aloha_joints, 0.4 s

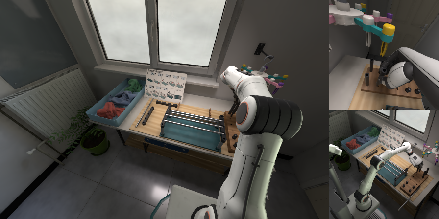R joints 0 30 75 -68 81 101, 766 -159 224, 37 -8 -93, -21 -98 0, 12, tips 22 49 176, 34 83 178, 9 83 177, -14 61 80, -31 59 72. Torso joints 458. Base. Camera 22 180 731, 70 22 -68, 29 -96 0
[0.006, 0.532, 1.315, -1.180, 1.415, 1.764, 0.09, 0.022, 0.049, 0.176, 0.034, 0.083, 0.178, 0.009, 0.083, 0.177, -0.014, 0.061, 0.080, -0.031, 0.059, 0.072, 0.458, 0.000, 0.000, 0.000]

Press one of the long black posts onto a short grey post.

[-0.072, 0.393, 1.390, -1.145, 1.502, 1.726, 0.00, 0.025, 0.074, 0.168, 0.031, 0.069, 0.173, 0.008, 0.071, 0.171, -0.014, 0.061, 0.080, -0.030, 0.059, 0.073, 0.458, 0.000, 0.000, 0.000]
